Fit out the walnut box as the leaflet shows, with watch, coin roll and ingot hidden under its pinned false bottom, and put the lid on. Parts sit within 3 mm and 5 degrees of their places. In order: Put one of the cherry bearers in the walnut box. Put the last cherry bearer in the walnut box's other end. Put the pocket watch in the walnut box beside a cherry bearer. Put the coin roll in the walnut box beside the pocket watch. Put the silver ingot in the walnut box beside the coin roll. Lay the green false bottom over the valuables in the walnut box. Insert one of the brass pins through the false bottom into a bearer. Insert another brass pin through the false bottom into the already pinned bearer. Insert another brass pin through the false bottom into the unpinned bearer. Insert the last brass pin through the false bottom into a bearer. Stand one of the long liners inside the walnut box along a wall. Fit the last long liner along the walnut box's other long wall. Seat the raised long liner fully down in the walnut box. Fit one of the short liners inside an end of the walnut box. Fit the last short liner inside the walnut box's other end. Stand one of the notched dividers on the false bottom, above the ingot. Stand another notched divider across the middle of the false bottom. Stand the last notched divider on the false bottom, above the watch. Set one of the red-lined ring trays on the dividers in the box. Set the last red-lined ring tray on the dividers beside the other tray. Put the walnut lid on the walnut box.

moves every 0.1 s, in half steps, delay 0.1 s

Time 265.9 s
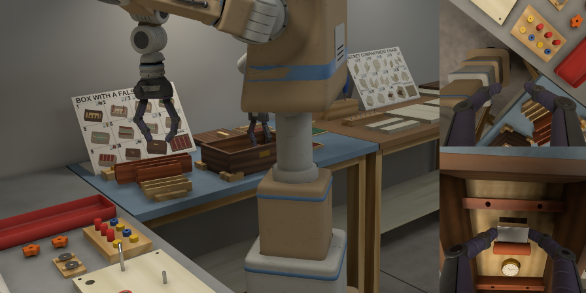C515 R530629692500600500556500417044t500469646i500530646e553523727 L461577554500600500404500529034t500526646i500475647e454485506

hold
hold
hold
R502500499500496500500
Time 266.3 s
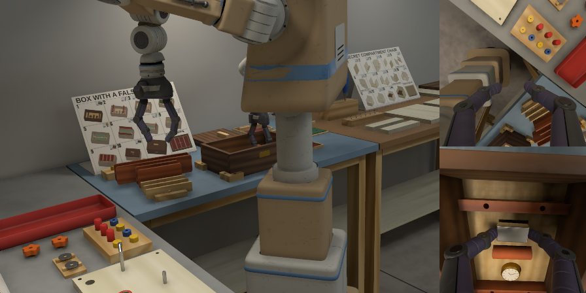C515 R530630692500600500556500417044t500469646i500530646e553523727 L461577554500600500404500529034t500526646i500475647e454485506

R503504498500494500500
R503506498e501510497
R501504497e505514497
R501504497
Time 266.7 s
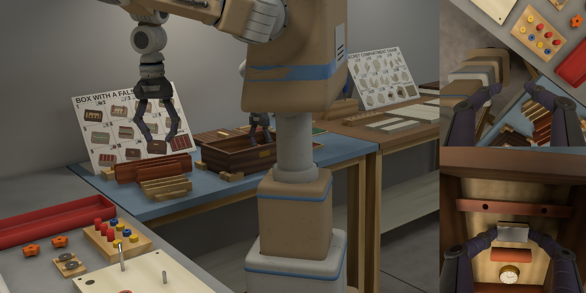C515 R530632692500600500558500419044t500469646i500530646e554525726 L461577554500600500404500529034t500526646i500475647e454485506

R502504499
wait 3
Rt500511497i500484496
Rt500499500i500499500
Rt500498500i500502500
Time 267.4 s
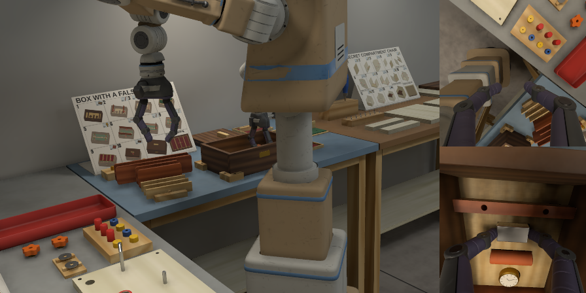C515 R530633692500600500558500419044t500469646i500530646e554526726 L461577554500600500404500529034t500526646i500475647e454485506

Rt500496500i500504500
Rt500495500i500506500
hold
Rt500498500
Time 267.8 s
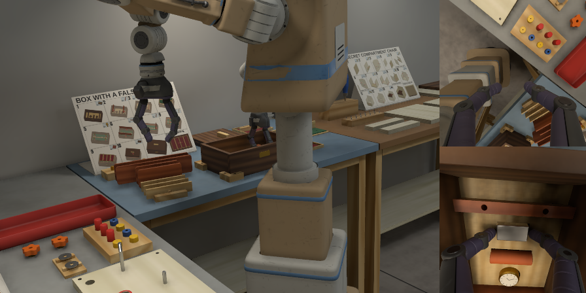C515 R530632692500600500558500419055t500463646i500535647e554525726 L461577554500600500404500529034t500526646i500475647e454485506

hold
R502494499
R502484499
R501464497
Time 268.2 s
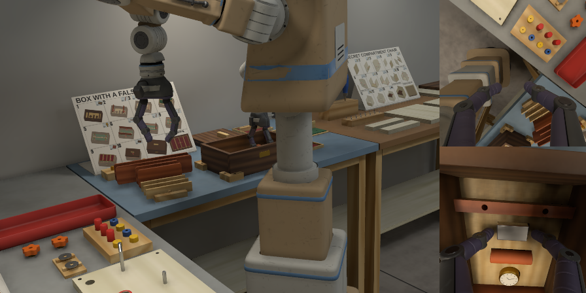C515 R530631692500600500558500419058t500462646i500537647e555525726 L461577554500600500404500529034t500526646i500475647e454485506

R502442496
R506424506
R510412517
R520424539
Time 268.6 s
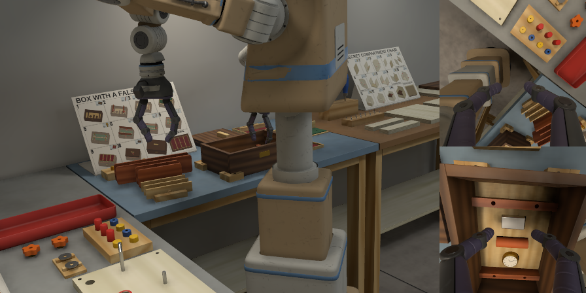C515 R531616694499600500558500419058t500462646i500537647e562517729 L461577554500600500404500529034t500526646i500475647e454485506

R531456567
R538486587
R542504594
R543512595502502499500
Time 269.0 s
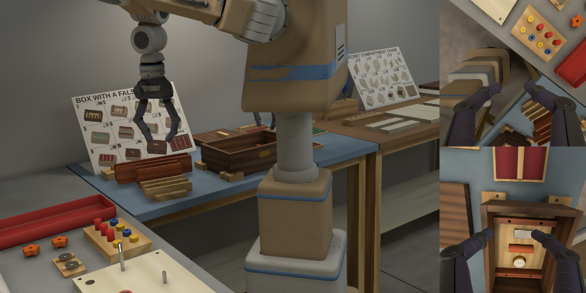C515 R537611709500600499558500419058t500462646i500537647e577513728 L461577554500600500404500529034t500526646i500475647e454485506

R541514592
R541514592
R541512592
R540512590503502501500
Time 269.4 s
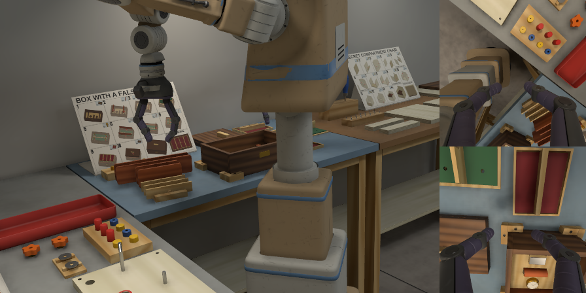C515 R546615730500600499558499418058t500462646i500537647e588512726 L461577554500600500404500529034t500526646i500475647e454486506

R541514592
R541514592
R540512590
R542512589
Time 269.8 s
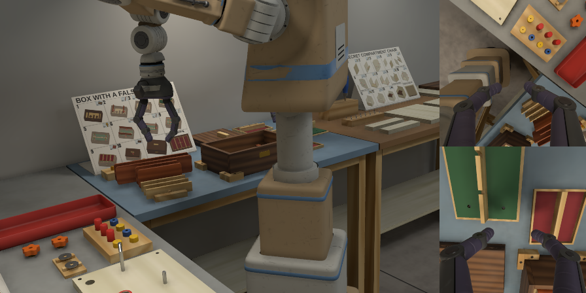C515 R556619753500600499557500418058t500462646i500537647e587512726 L461577554500600500404500529034t500526646i500475647e454486506

R540512586502502499500
R532510572
R522504550
R513500527
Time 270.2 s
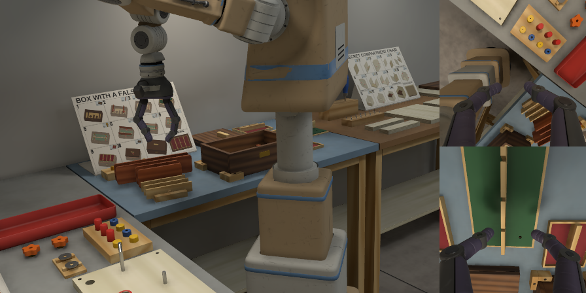C515 R563621769500600499556499417058t500462646i500537647e578516728 L461577555500600500404500529034t500526646i500475647e454486506

hold
hold
hold
hold
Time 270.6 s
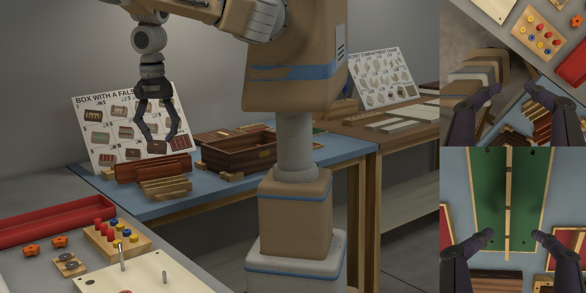C515 R564622771500600500556500417058t500462646i500537647e577517728 L461577554500600500404500529034t500526646i500475647e454486506

hold
Rt500506500i500494500
Rt500512500i500488500
Rt500512500i500488500
Rt500512500i500488500
Rt500502499i500496499
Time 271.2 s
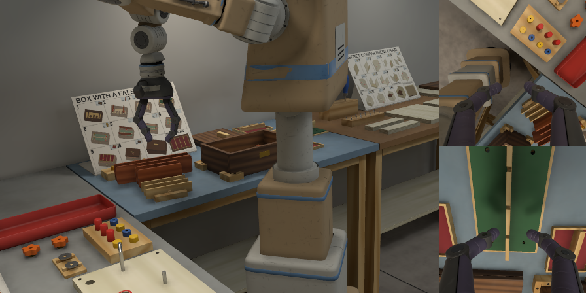C515 R564622771500600500556500417035t500474646i500526647e577517728 L461577554500600500404500529034t500526646i500475647e454486506

Rt500508497i500487496
Rt500502500i500497499
Rt500508498i500489497
Rt500500502i500501502
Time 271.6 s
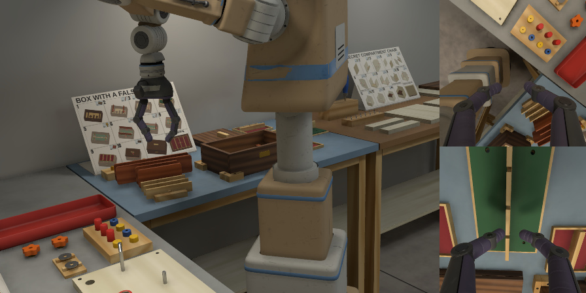C515 R564622771500600500556500417020t500481645i500517645e577517728 L461577554500600500404500529034t500526646i500475647e454486506

Rt500502500i500496500
Rt500509497i500487495
Rt500499501i500503501
hold
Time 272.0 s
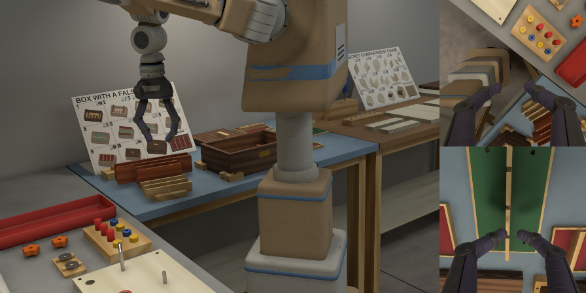C515 R564622771500600500556500417004t500488643i500508643e577517728 L461577554500600500404500529034t500526646i500475647e454486506

hold
hold
hold
hold
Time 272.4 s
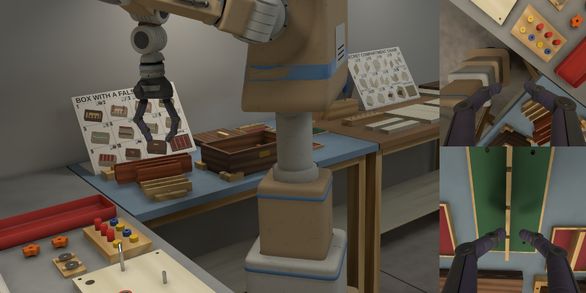C515 R564622771500600500556500417020t500482646i500518646e577517728 L461577554500600500404500529034t500526646i500475647e454486506

hold
R502498499
R499508503
R494518506
R492526507
R496530505
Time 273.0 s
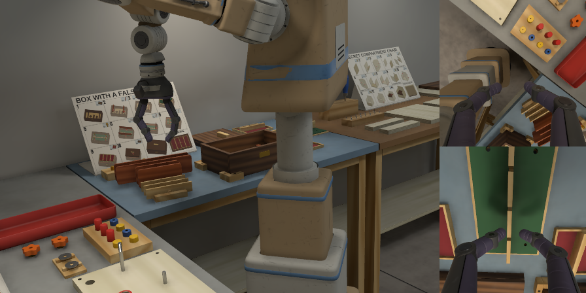C515 R563625772500600500556499417020t500482646i500518646e573521728 L461577554500600500404500529034t500526646i500475647e454486506

R498530501
R501526497
R502522496
R502518499
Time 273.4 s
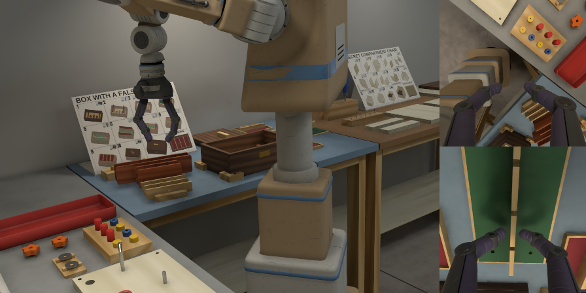C515 R562632773500600499556499417020t500482646i500518646e569527727 L461577554500600500404500529034t500526646i500475647e454486506

R501510497
hold
hold
hold
